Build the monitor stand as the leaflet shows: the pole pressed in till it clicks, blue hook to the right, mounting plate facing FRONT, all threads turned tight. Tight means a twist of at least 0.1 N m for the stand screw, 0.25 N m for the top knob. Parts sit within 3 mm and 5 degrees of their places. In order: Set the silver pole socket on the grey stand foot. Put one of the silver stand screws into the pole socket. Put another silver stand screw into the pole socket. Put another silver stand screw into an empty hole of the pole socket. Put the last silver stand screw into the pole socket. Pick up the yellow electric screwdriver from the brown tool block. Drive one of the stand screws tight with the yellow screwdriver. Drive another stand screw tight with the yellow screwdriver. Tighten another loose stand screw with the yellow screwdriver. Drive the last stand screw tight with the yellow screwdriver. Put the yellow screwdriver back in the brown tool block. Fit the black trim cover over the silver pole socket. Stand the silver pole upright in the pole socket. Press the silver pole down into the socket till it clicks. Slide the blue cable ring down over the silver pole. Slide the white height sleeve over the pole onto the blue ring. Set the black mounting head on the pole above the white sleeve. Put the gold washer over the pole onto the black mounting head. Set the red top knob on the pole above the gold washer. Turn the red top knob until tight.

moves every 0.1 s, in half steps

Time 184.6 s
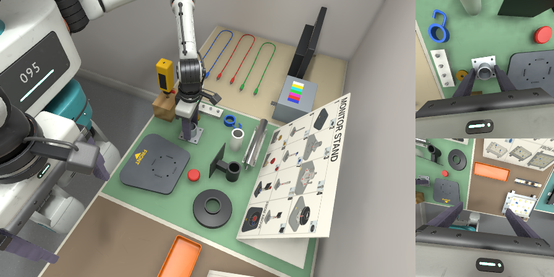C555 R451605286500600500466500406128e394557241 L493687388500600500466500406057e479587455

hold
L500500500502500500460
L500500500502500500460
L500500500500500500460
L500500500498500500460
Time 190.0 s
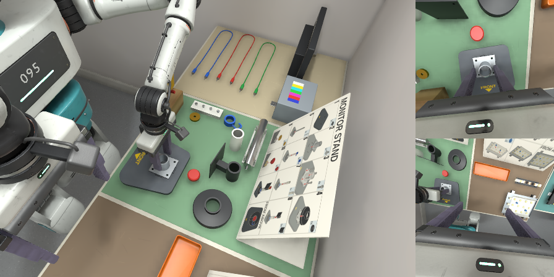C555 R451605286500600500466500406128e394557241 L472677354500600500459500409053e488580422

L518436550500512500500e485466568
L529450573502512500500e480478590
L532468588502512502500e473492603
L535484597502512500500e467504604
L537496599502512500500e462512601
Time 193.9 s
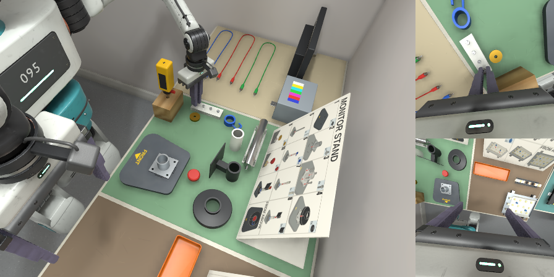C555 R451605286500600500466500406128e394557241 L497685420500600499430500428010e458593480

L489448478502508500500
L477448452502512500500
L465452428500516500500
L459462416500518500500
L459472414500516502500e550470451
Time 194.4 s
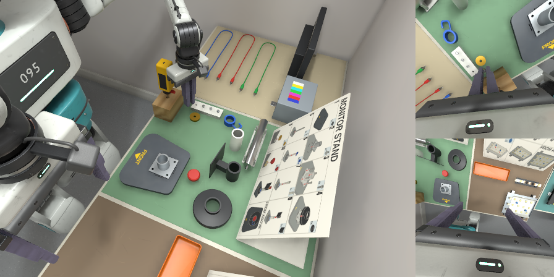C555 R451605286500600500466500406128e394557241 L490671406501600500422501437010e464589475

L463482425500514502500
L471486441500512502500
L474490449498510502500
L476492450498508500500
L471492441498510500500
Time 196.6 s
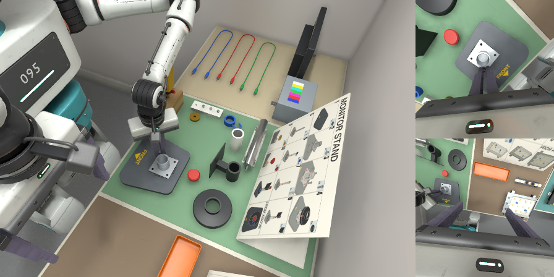C555 R451605286500600500466500406128e394557241 L468682362500600500407500463010e488589430

L500516500e501502494
L502514500
L502516500
hold
hold
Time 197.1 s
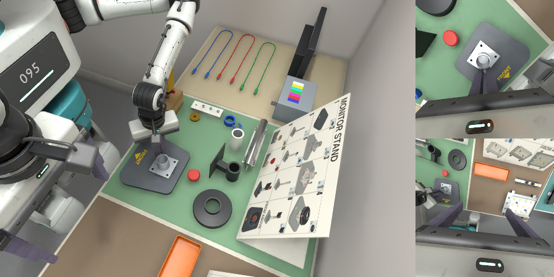C555 R451605286500600500466500406128e394557241 L469684361501600499407500463010e488589429

hold
L497504508
L497494508
L499480504
L500478500
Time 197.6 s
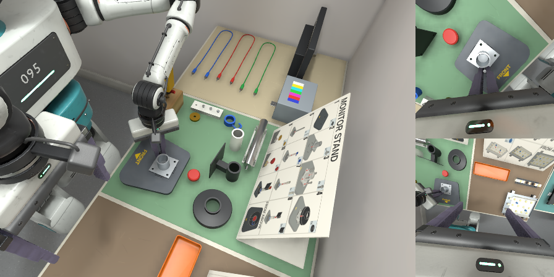C555 R451605286500600500466500406128e394557241 L468682362500600500407500463010e488589430

L500486498
L500496500
hold
hold
hold
L500508500
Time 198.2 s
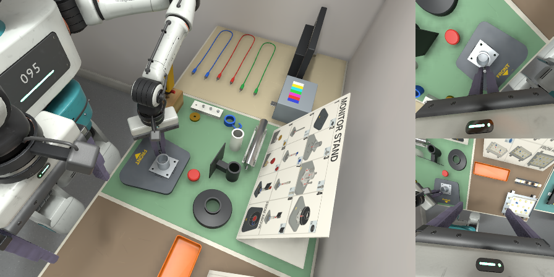C555 R451605286500600500466500406128e394557241 L468680362500600500407500463010e488588430

L500514502
L500516502
L500514502
L500510502
L498508502
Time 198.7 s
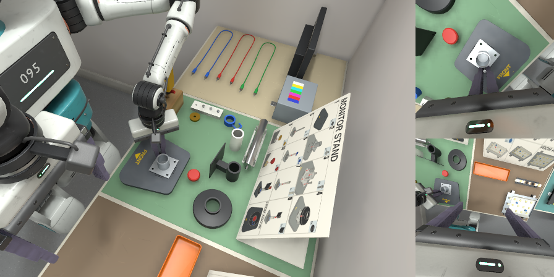C555 R451605286500600500466500406128e394557241 L468683362500600500407500463010e488590430

L498512502
L498514502
L500514502
hold
hold
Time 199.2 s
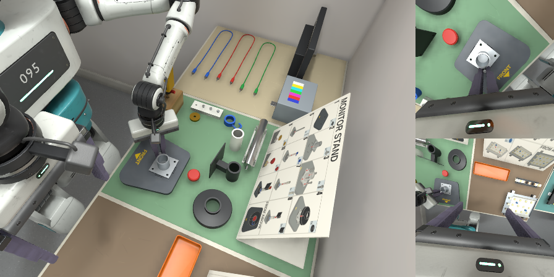C555 R451605286500600500466500406128e394557241 L468684362501600499407500463010e488590430

hold
L499504504500500502500
L499494504496500501500
L500488502486500500500
L500484498474500496500
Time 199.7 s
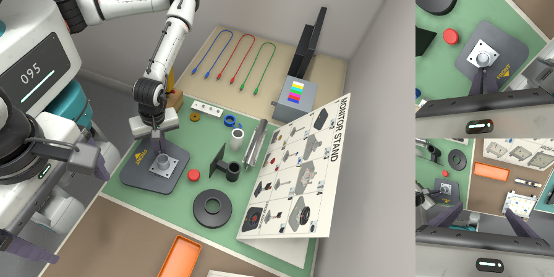C555 R452605286500600500466500406128e394557241 L468682362500600494407498463010e487590434

L500490498474500496500
L500496498480500499500
L500498498e493496521
Le499494506
hold
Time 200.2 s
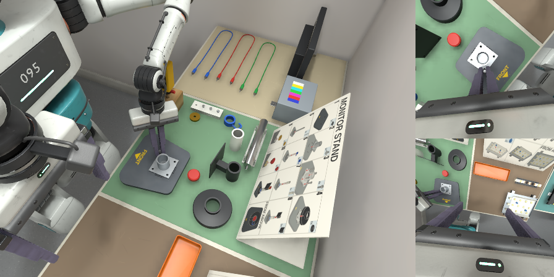C555 R451605286500600500466500406128e394557241 L468681362502598480407494464010e485590445

hold
hold
L500506498494500497500
L500510498490500496500
L500514500492500497500
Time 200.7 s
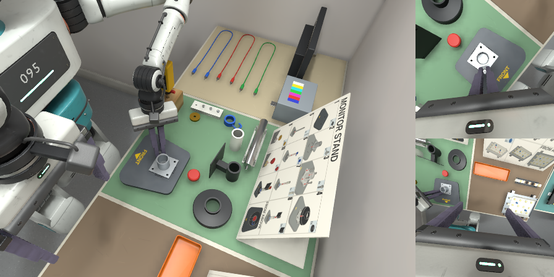C555 R451605286500600500466500406128e394557241 L468682362503597476407494464010e484592447

L500514498494500497500
L500514498
L500512500
L500506500
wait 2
L500500500500500500510
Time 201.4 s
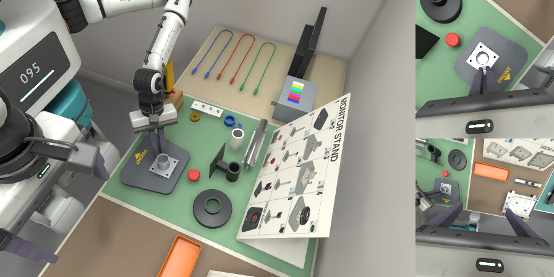C555 R451605286500600500466500406128e394557241 L468685361504596474407495464010e484594447

hold
hold
hold
hold
hold
L499488504
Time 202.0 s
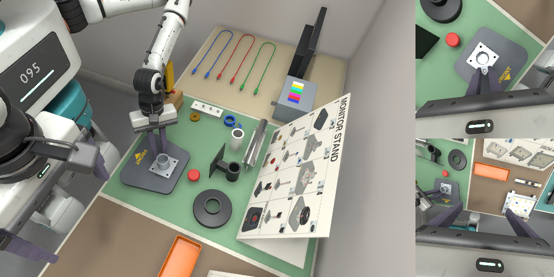C555 R451605286500600500466500406128e394557241 L468685362504596474407495464020e484594447

L499474508
L501456516502498500500
L505446529506496501500
L522448550510494502500e475462541
L538460569514492504500
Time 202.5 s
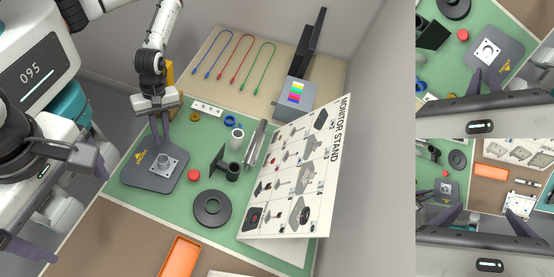C555 R451605286500600500466500406128e394557241 L472672371505598479408496461020e480587455

L548474581515490505500
L553484583515492505500
L549492575514492502500
L542498564512492502500
L538500555512494502500
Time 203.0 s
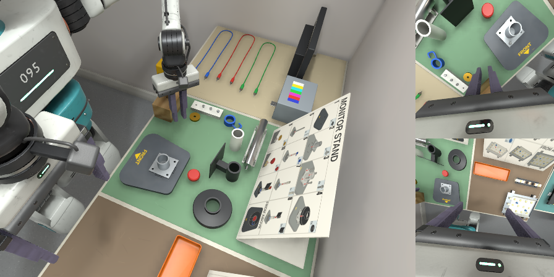C555 R451605286500600500466500406128e394557241 L484669391502600491412498453020e470587468

L538502553512494502500e488496512
L544504564512492502500e483498518
L552508577512492504500e478506525
L558516582e473512528
L556524578
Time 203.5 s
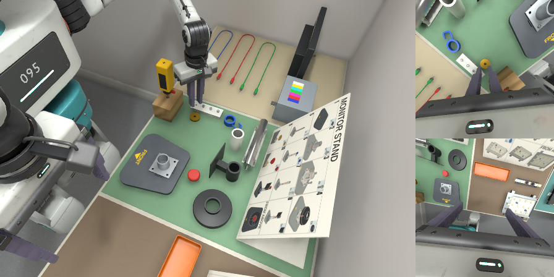C555 R451605286500600500466500406128e394557241 L498672410499600499414499449020e464588474

L545538560502500498500
L530548541
L517542521
L507530507
L500516500
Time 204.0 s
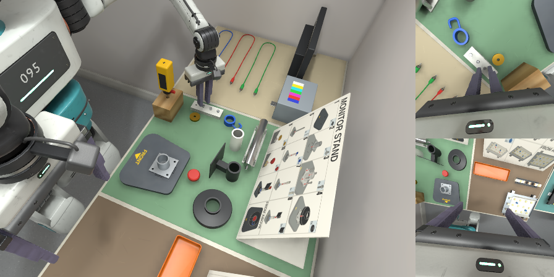C555 R451605286500600500466500406128e394557241 L504682418500600500414500449020e463591476

hold
hold
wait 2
L502508500
L502518500
L500522500
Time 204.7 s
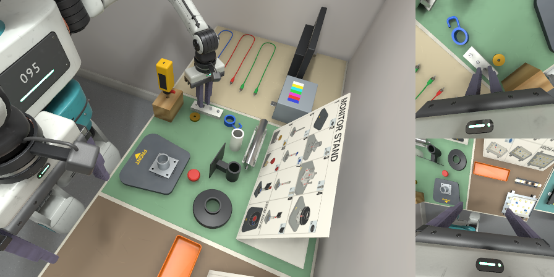C555 R451605286500600500466500406128e394557241 L504684418500600500414500449020e463592476

L500518500
L500510500
hold
hold
L500500500500500500480
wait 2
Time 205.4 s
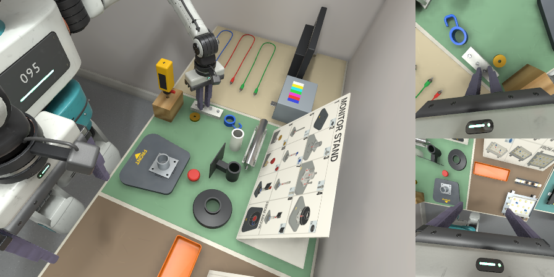C555 R451605286500600500466500406128e394557241 L504686418500600500414500449020e464592475

hold
hold
hold
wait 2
L500490500
L498478498
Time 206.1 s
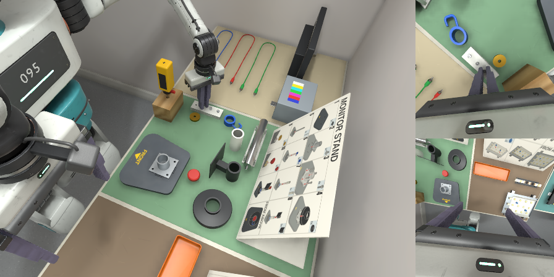C555 R451605286500600500466500406128e394557241 L504686418500600500414500449010e464592476

L497464491
L493454483500502500500
L483452457500504500500e515478484
L474454433500506500500
L467462418502506502500
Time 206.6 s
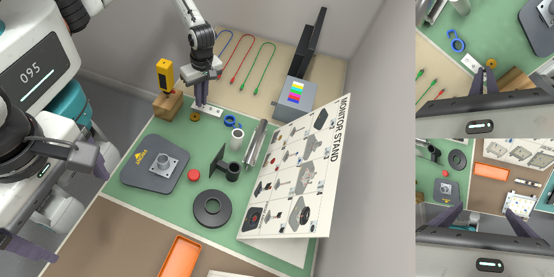C555 R451605286500600500466500406128e394557241 L501675411501600500413501450010e466588473

L466472411500504502500
L465480413500504502500
L467484416498506500500e540478440
L468486420498506500500e536476439
L470486424
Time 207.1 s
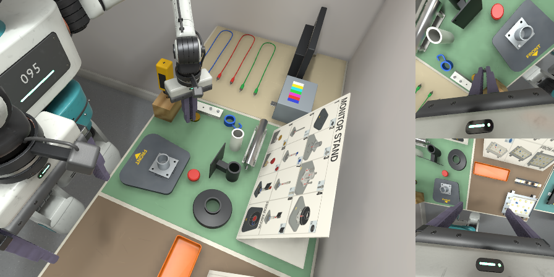C555 R451605286500600500466500406128e394557241 L491668385500600501410501455010e478582457

L470490422498504502500
L468492420498506502500
L467494416500506500500
L466494411500504500500e524486411
L464500407498504500500e519490406
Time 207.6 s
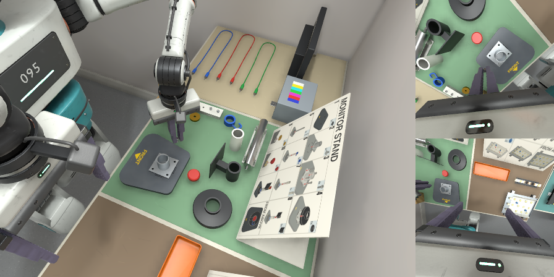C555 R451605286500600500466500406128e394557241 L482666363500600501409500459010e486579435

L466508409498506500500e515502409
L471524427e509512418
L478536446498504500500
L489546470
L496552487
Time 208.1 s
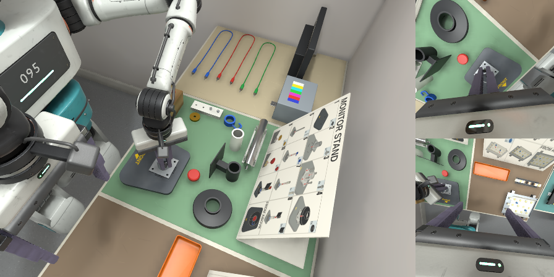C555 R451605286500600500466500406128e394557241 L475673345500600500407500463010e488583415

L498544498
L500530500
L500516500
hold
hold
